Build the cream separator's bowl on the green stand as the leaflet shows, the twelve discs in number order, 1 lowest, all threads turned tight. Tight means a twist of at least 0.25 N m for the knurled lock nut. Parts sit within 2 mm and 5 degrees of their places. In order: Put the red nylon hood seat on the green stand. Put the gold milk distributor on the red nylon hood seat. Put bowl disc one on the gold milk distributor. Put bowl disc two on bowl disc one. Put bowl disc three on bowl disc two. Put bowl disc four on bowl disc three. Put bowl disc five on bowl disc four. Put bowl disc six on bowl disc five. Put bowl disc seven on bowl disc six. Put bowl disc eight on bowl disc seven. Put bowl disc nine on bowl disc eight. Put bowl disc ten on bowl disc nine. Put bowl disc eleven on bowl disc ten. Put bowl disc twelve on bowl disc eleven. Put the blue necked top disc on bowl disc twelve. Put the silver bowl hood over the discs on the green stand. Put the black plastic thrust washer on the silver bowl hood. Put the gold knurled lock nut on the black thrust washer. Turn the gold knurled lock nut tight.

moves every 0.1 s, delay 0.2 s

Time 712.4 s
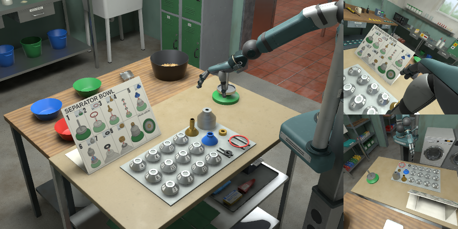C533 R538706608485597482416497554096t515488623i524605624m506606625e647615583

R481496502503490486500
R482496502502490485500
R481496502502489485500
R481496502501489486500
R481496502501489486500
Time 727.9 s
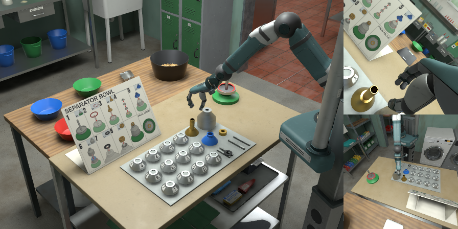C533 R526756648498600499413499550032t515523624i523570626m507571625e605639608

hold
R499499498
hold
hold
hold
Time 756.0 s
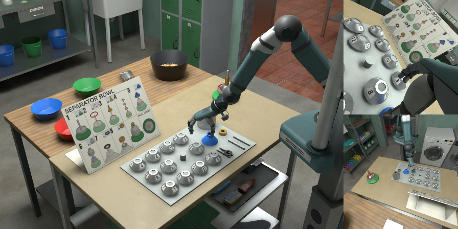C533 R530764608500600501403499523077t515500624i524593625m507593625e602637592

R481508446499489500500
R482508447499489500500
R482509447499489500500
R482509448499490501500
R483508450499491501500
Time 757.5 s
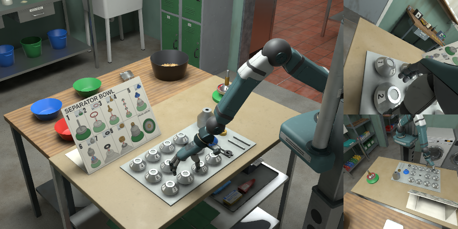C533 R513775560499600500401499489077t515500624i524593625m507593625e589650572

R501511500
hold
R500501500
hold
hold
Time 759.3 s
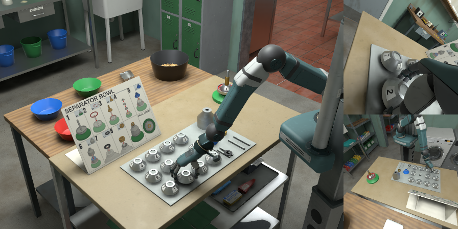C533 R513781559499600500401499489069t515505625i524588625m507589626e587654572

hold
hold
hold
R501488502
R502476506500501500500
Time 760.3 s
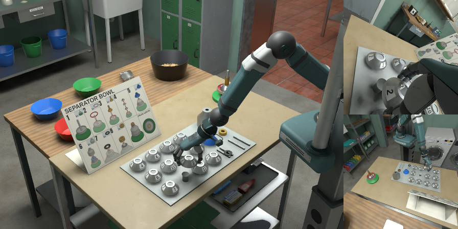C533 R517766570499600500400499496069t515505624i524588625m507589626e595643576

R518484552501510499500
R518484552501510499500
R518484552500511500500
R518484552500511500500
R518484553500511499500
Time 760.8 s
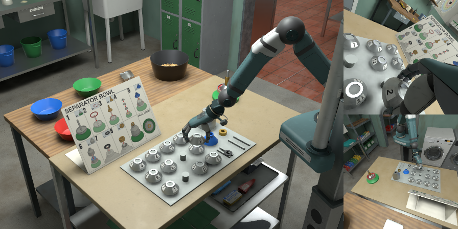C533 R527757599499600500402499517069t515505624i524588625m507589626e606632589

R518485553501511499500
R519485553501511500500
R519485553500512500500
R519486553500512499500
R519487554500512499500
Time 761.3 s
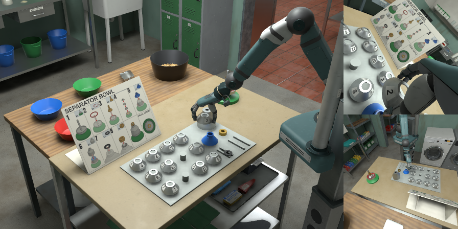C533 R536750623499600501407499536069t515505624i524588625m507589626e614628596

R519488554501511500500
R519489553501511500500
R519490554500511500500
R519491554500511500500
R520492554500511500500
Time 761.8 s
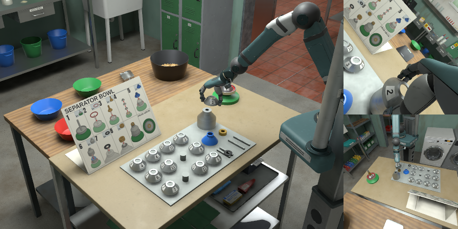C533 R547743653500600500418500557069t515505624i524588625m507589626e622626605

R521493554501510499500
R520494554501510499500
R520495553500510500500
R520496554500510500500
R521498554501509500500t501506500i499497500
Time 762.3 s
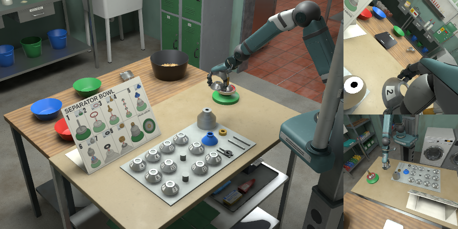C533 R556739678501600500429501570069t515505624i524588625m507589626e625628612

R521499554501509500500
R520501553501508500500
R520502553501508500500
R520503552500508500500
R519504549500507500500
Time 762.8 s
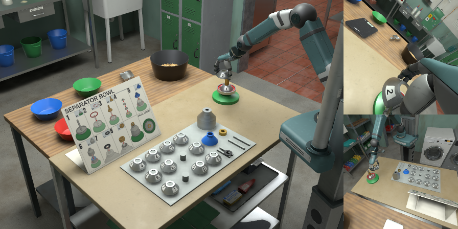C533 R567739709501600500443500582069t516505624i524588625m507589626e626636627

R515504539501505500500
R511503527501503500500
R506501514
hold
R501500500
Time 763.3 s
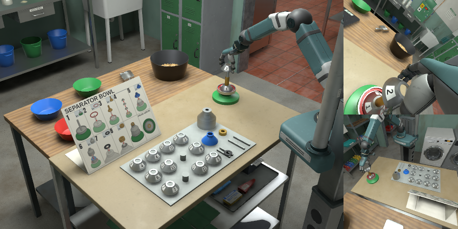C533 R574741727502600500450501587069t516505624i524588625m507589626e627643636

hold
R501502500
R500512500
R499524500501500500500
R499534499
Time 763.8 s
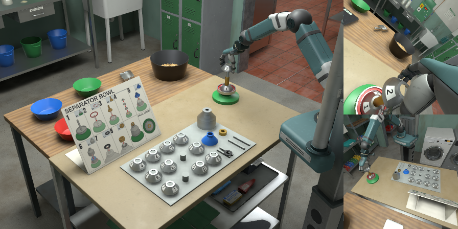C533 R574742727502600501450500587069t516505624i524588625m507589626e627644637

R500536500
R500531500
R500523500
R500518499
R500516500
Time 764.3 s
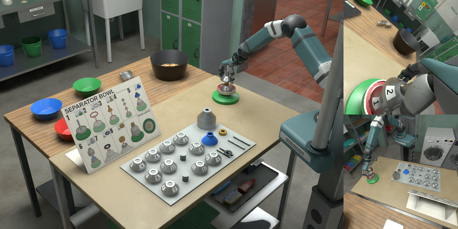C533 R574759727501600501450500586069t516505624i524588625m507589626e624653642

R500511500
hold
hold
Rt499506500i500497500
R500500500500500500500t499504500m500498500
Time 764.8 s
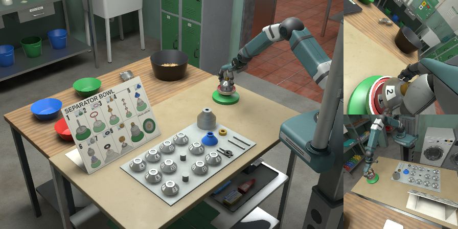C533 R574764727501600501450500586069t516505624i524588625m507589626e623655644

Rt500501500i500499500m500499500
Rt501499500i500501500m500501500
Rt501497500i500504500m500503500
Rt500497500m500504500
hold
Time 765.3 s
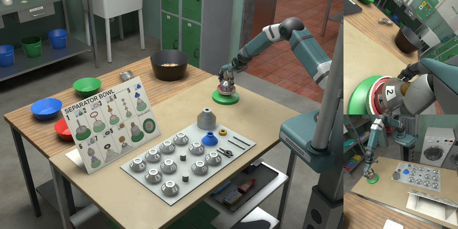C533 R574764727501600501450500586072t516503624i524589625m507590626e623655644

Ri500502500m500501500
hold
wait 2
R500498500
R500487500
R499477497500499500500
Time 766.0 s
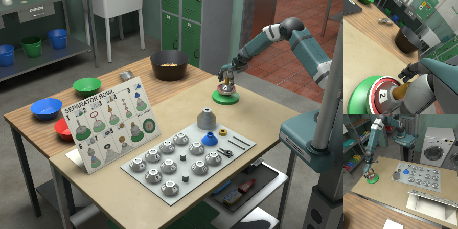C533 R574764727501600501450500586077t515501624i524593625m507593626e623655644

R490473484500497500500
R481477469500495500500
R474485458500493500500
R471492454500492500500
R470496453500491500500
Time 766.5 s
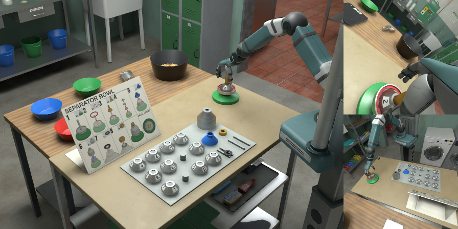C533 R567752716501600502444499583077t515501624i524593625m507593626e623645635

R469498452499491500500
R469500451499491500500
R469501451499491500500
R469503452500490500500
R469505452500490500500
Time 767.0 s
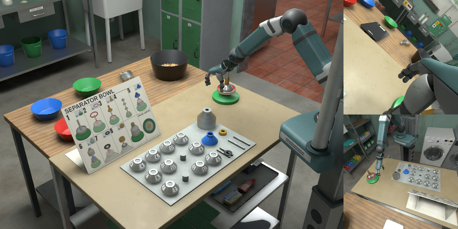C533 R551752691501600501431499572077t515501624i524593625m507593626e617639624

R469508452499490500500
R469510452499490501500
R470512451500490501500
R470513452500490501500
R470514453499490500500
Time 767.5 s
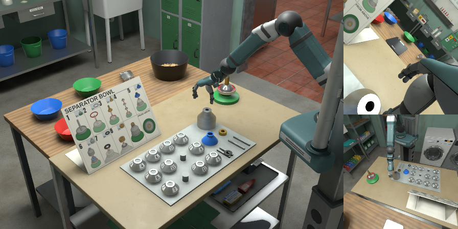C533 R535756666500600502418499558077t515501624i524593625m507593626e609640616

R470516453499490500500
R471519454499491500500
R472520454500491501500
R472520455500491501500
R474520457500491500500
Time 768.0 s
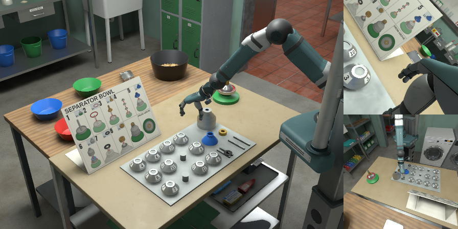C533 R519765642500600501409499542077t515501624i524593625m507593626e599646608

R479517465499493500500
R486511476499496501500
R492505487500498501500
hold
hold
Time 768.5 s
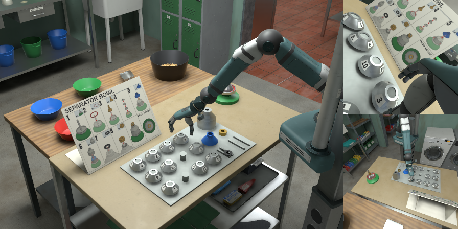C533 R510773627499600500405499532077t515501624i524593625m507593626e592652603

hold
R501509500
R501519500
R500521500
R500517500
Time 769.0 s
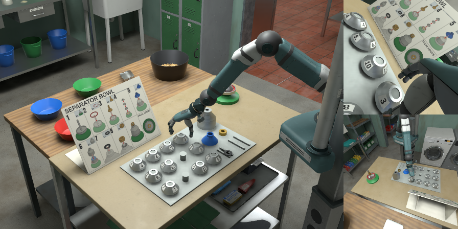C533 R510775626499600501405499532077t515501624i524593625m507593626e591653603

R501511500
hold
hold
hold
Rt500506500i500494500m500495500
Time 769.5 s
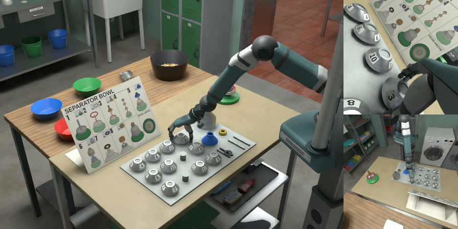C533 R510782626499600501405499532077t515501624i524593625m507593626e588658604

hold
Rt500506500m500495500
Rt500501500i500499500m500499500
R500500500t500505500i500498500m500498499
Rt500507500i500497500
Ri500496500
Rm500497500
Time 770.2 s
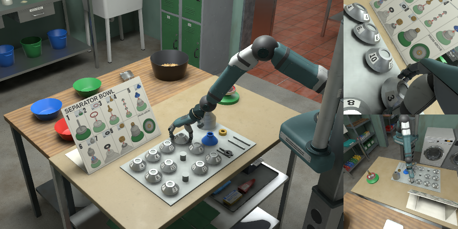C533 R510782626499600501405499532069t515505624i524589625m507589625e588658604

R500496500
R500489500
R501487500
R501492500
hold
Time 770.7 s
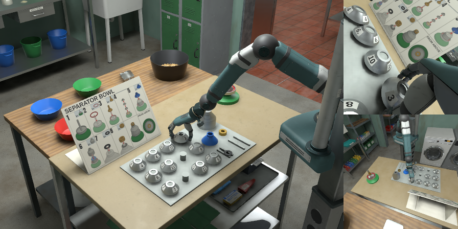C533 R510778626499600501405499532068t515505624i524588625m507589625e589656603

hold
R500487501
R503475505500501500500
R512469518500504500500
R520471532500507500500
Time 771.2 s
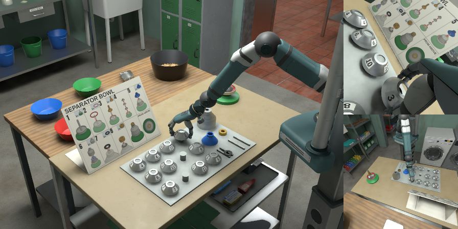C533 R510774627499600501405499532068t515505624i524588625m507589625e590654603

R525473540500509500500
R527476543500509499500
R528477544500510499500
R528477545500510500500
R529477546500510500500
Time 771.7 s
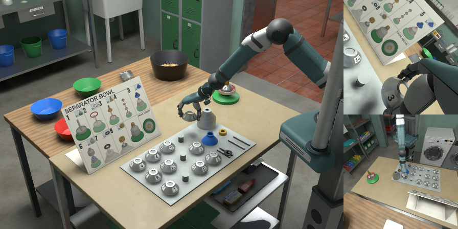C533 R521760644499600501411499545068t515505624i524588625m507589625e601643607

R529477546500510500500
R529479546500510500500
R529480547500510499500
R529481547500510499500
R530483547500510500500
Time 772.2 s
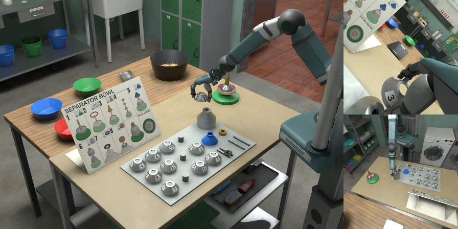C533 R536748668499600500421499561068t515505624i524588625m507589625e612636613

R531486548500510500500
R531488549501510500500
R531491548500510500500
R531492548500510500500
R532495549500509500500
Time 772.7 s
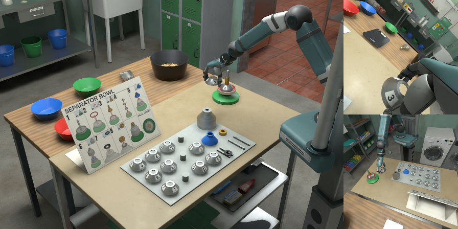C533 R554740695499600500435499576068t515505624i524588625m507589625e622635622

R532499549501509500500
R531502549501509500500
R530504546500508500500
R524505537500506500500t501506500i499496500
R517505525500504500500
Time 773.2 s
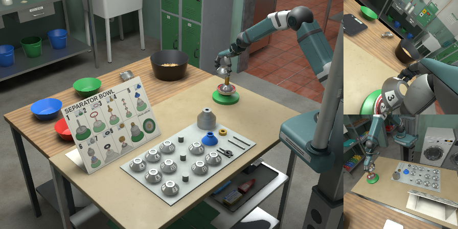C533 R570740720499600500449500586068t515505624i524588625m507589625e627641633

R510502513501502500500
hold
hold
hold
R500509501
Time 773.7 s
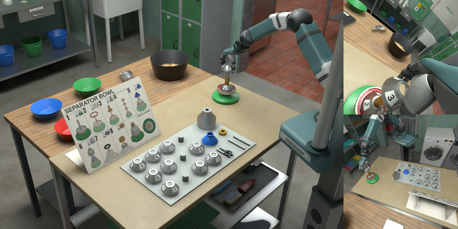C533 R574741727500600501452499588068t516505624i524588625m507589625e628644636

R500519500
R500527500
R500531500499500500500
R500529500
R500525500500500500500
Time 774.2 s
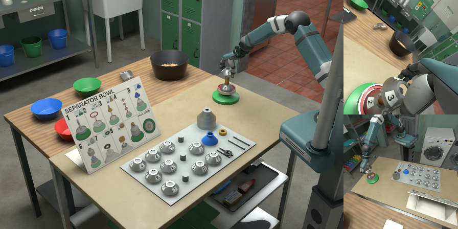C533 R574751727500600500452500588068t516505624i524588625m507589625e626648640

R500519499
R500515499
R500514500
R500513500
R500509500
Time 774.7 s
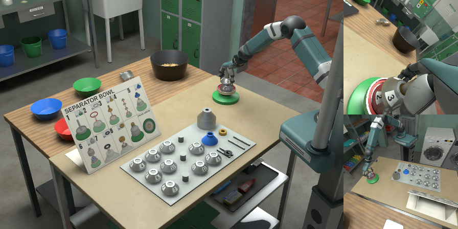C533 R574762727500600500452500588068t516505624i524588625m507589625e624654643

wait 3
Rt500503500i500498500m500499500
Rt500501500i500499500m500499500
Rt500498500i500502500m500502500
Rt500496500i500505500m500505500
Rt500496500
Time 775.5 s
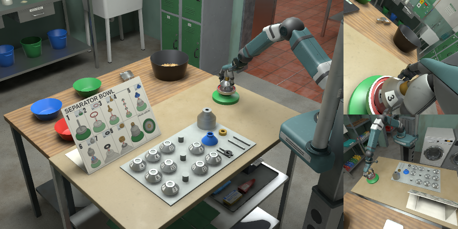C533 R574764727500600500452500588070t515503624i524589625m507589625e624655644

Rm500502500
Rt500499500
hold
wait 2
R500493500t500501500
R500481500
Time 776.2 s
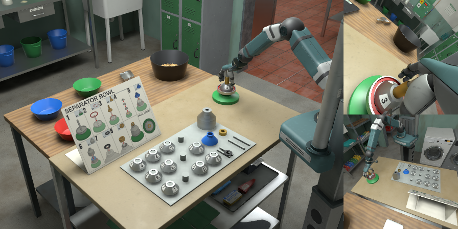C533 R574764727500600500452500588078t515500624i524593625m507593625e624655644

R494476491500498500500
R482481476500495500500
R472491463500493500500
R467499457500492500500
R466504455500491500500
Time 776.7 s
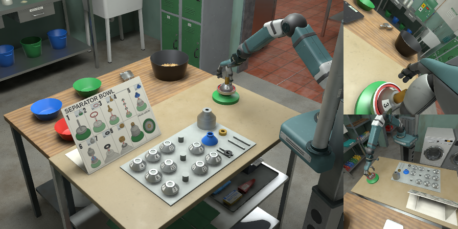C533 R569756721500600500448499586077t515501624i524593625m507593625e624649639

R466506455500490500500
R465506455500490500500
R464506454499490500500
R465506453499490500500
R465506454500490500500
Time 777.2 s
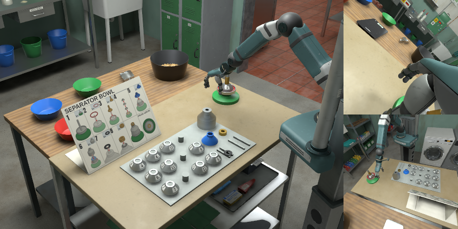C533 R549758695500600501433499574077t515501624i524593625m507593625e614645628

R465505454500490500500
R465506453500490500500
R465506453500490500500
R465506453500490500500
R465506453500490500500
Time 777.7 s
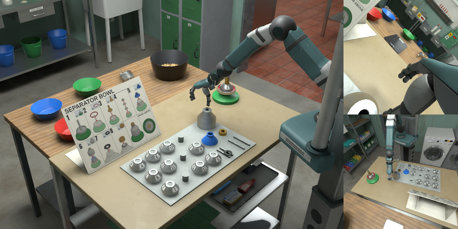C533 R531761671500600501420500560077t513501624i524593625m507593625e606646619

R465506454500490501500
R465505454500491501500t503499501
R466505454500491500500
R465505454500490500500t500499500
R466506453500490500500
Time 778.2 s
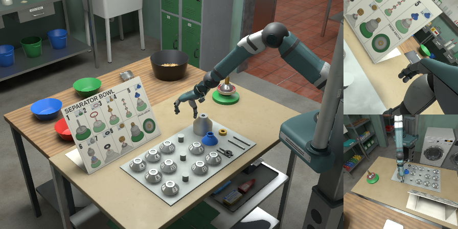C533 R512764647500600500410499544077t516501625i524593625m507593625e596650610

R466506453500491501500t499500500
R466505454500491501500
R466505454500491500500
R466505454500491500500
R466506453500492501500
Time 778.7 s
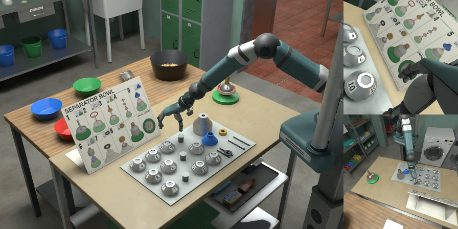C533 R494767623500600501404500527077t515500625i524593625m507593625e587657600

R466506454500492501500
R466506454500492501500
R466505454500492500500
R467505454500493500500
R468505455500493501500
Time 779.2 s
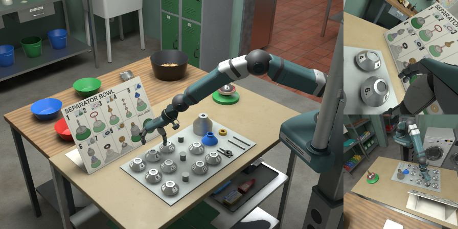C533 R476771599500600501401500512077t515501625i524593625m507593625e579671590

R472505461500494501500
R478504470500496501500
R486502481
R494500492500499501500
hold
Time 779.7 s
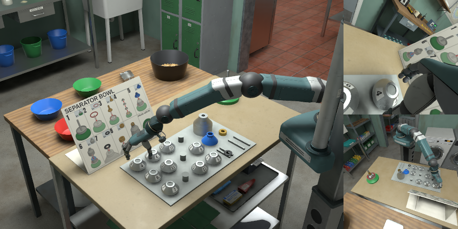C533 R462773581500600500400500503077t515501625i524593625m507593625e574688582

hold
R501509500
R501519500
R501521500
R501518500
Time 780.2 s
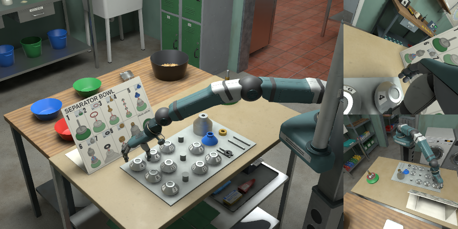C533 R462775580499600500400499502077t515501625i524593625m507593625e574690582

R500510500
R500505500
hold
hold
hold
